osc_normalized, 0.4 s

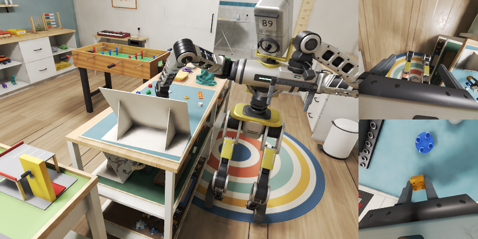R 173 -505 26, 0 0 -100, -68 73 0, 30. L 398 67 347, 0 0 -100, 0 -100 0, 110. Base. Camera 1193 -65 667, -82 -27 -50, -34 94 5

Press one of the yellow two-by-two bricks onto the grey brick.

[-0.044, -0.164, 0.186, 0.000, -0.001, 0.208, 1.00, 0.000, 0.000, 0.000, 0.000, 0.000, 0.000, -1.00, 0.000, 0.000, 0.000]
